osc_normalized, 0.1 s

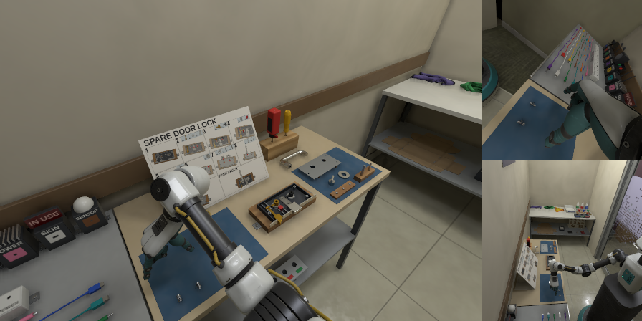R 571 -243 902, -2 -2 -100, 25 97 -2, 72, tips 15 -12 123, 15 106 124, 7 44 74, -10 40 66, -21 39 59. Base. Camera 226 -127 1452, 51 -60 -61, -77 -63 -3

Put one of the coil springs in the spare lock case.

[-0.003, -0.010, -0.001, 0.000, 0.000, 0.000, -0.50, 0.000, 0.000, 0.000, 0.000, 0.000, 0.000, 0.000, 0.000, 0.000, 0.000, 0.000, 0.000, 0.000, 0.000, 0.000, -0.002, -0.006, 0.000]
